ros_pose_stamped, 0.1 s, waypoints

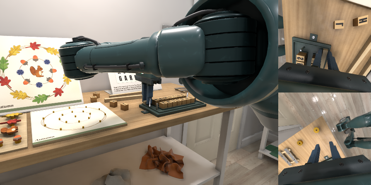R 343 -241 93, 1 -1 -100, -96 29 -1, 32. L 438 105 30, 0 1 -100, 100 2 0, 18. Base. Camera -133 480 234, 83 -49 -25, -51 -86 2
right_pose: {position: {x: 0.3429, y: -0.2412, z: 0.0925}, orientation: {x: 0.594, y: -0.804, z: 0.006, w: 0.000}}
right_gripper: {position: 0.0317}
left_pose: {position: {x: 0.4378, y: 0.1047, z: 0.0297}, orientation: {x: -0.700, y: -0.714, z: -0.002, w: 0.003}}
left_gripper: {position: 0.0177}
base: {forward: 0.0000, left: 0.0000, turn_left: 0.000}

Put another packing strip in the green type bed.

right_pose: {position: {x: 0.3431, y: -0.2408, z: 0.0925}, orientation: {x: 0.594, y: -0.804, z: 0.006, w: 0.001}}
left_pose: {position: {x: 0.4376, y: 0.1046, z: 0.0455}, orientation: {x: -0.700, y: -0.715, z: 0.001, w: 0.000}}
base: {forward: 0.0001, left: 0.0000, turn_left: 0.000}
